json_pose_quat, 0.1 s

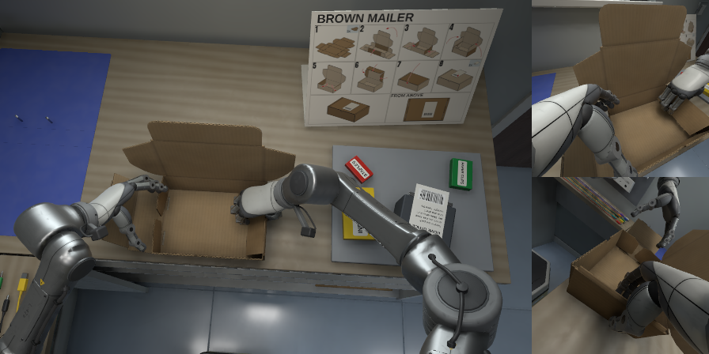R 618 -85 896, -1 0 -100, -5 100 0, 39, tips 14 21 134, 25 76 135, 6 76 134, -11 74 130. L 583 137 989, -16 -52 -84, -99 8 14, 104, tips 8 16 130, 25 -119 132, 7 -119 132, -11 -119 128. Base. Camera 378 -117 1882, 33 2 -94, 6 -100 0
{"right": {"position": [0.618, -0.085, 0.896], "rotation": [0.004, 0.025, -1.000, -0.002], "gripper": 0.039, "thumb": [0.014, 0.021, 0.134], "index": [0.025, 0.076, 0.135], "middle": [0.006, 0.076, 0.134], "ring": [-0.011, 0.074, 0.130]}, "left": {"position": [0.583, 0.137, 0.989], "rotation": [0.248, 0.665, -0.690, 0.140], "gripper": 0.104, "thumb": [0.008, 0.016, 0.130], "index": [0.025, -0.119, 0.132], "middle": [0.007, -0.119, 0.132], "ring": [-0.011, -0.119, 0.128]}, "base": [0.000, 0.000, 0.000]}

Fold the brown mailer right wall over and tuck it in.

{"right": {"position": [0.618, -0.085, 0.895], "gripper": 0.037, "thumb": [0.014, 0.023, 0.133], "index": [0.025, 0.075, 0.135], "middle": [0.006, 0.076, 0.135]}, "left": {"position": [0.582, 0.137, 0.980], "rotation": [0.248, 0.664, -0.691, 0.139], "index": [0.025, -0.119, 0.131]}, "base": [0.000, 0.000, 0.001]}
